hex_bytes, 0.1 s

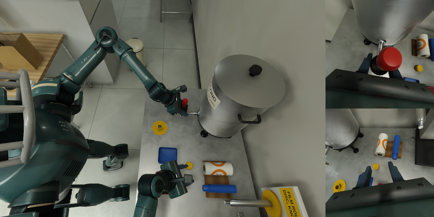R 105 651 64, 65 73 22, 32 0 -95, 48. L 123 681 370, 67 74 -3, -4 -1 -100, 43. Base. Camera 839, 1 87 48, 100 -1 0

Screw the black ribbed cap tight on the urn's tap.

8008008008008008009077FE81380070980691FB3A800800800
